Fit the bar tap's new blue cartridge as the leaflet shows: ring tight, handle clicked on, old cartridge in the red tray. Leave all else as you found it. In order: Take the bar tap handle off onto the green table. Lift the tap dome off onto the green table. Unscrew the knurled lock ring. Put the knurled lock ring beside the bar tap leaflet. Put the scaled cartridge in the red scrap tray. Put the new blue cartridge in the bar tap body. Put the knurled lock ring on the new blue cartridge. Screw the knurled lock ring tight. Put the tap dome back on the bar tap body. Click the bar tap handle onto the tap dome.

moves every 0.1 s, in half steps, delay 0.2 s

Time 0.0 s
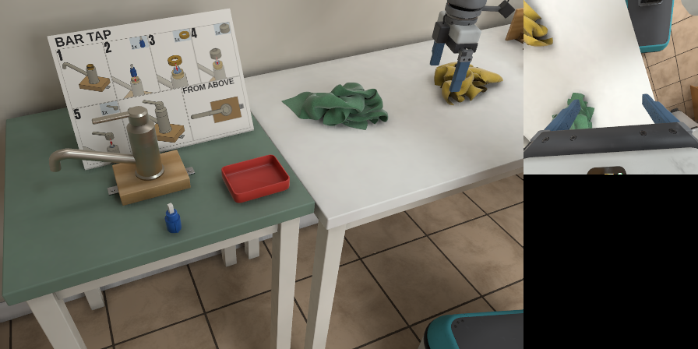C541 R603628483500600500509500400110e655516428

hold
B501500504
B504500515
B508500531
B511500550
R497500497 B514501567
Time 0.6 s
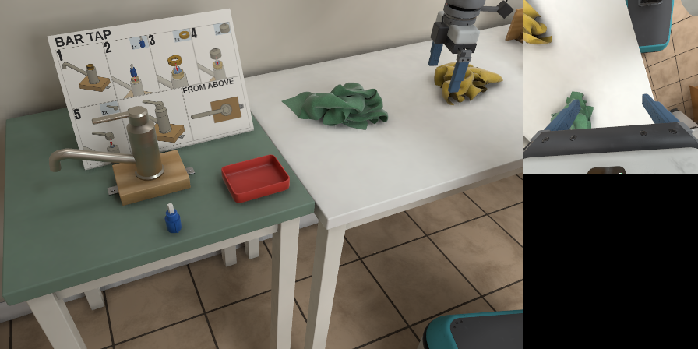C541 R601628482500600500510500401110e655516428

B517501582
B519502595
R499500497 B519502604
B519503609
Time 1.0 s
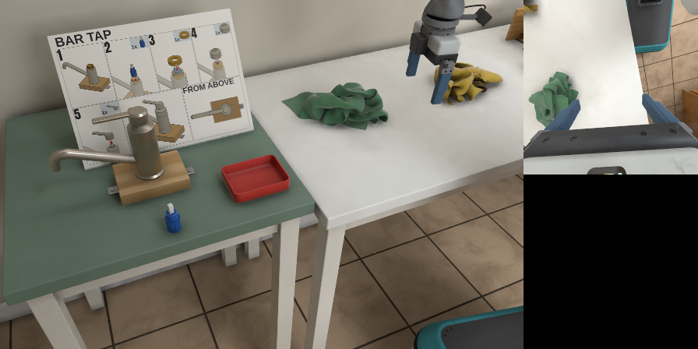C541 R585628467500600500523500403110e646516422

R501500498 B519506605
B517506597
B515506584
B513509563
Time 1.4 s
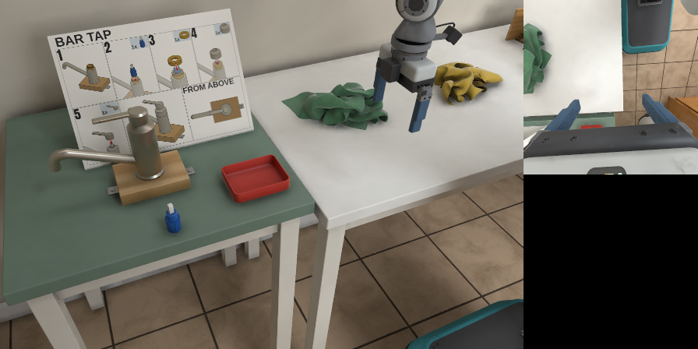C541 R565628440500600500545500410110e636516411

R500500497 B507509544
B502509527
R504498508 B502511512
R500498500 B507511507
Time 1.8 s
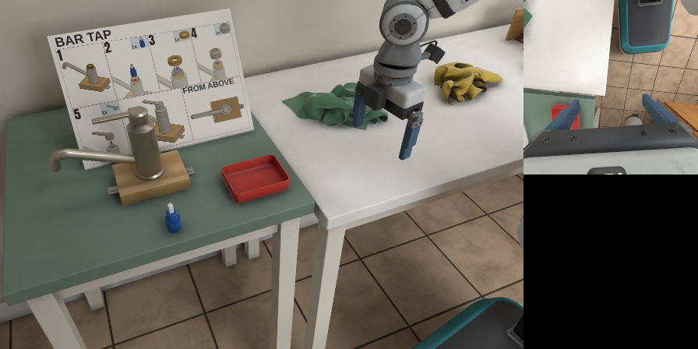C541 R556628423500600500557500418110e629516402

B513511503
B519511497
B525510491
B531509486
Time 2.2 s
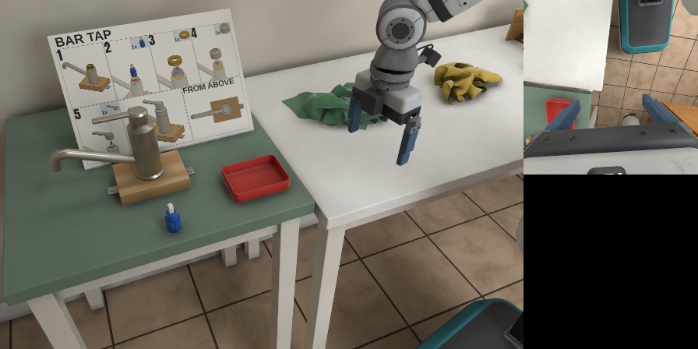C541 R552628417500600500560500420110e627516399

B536509483
B541508482
R500500500 B545507482
B548507482
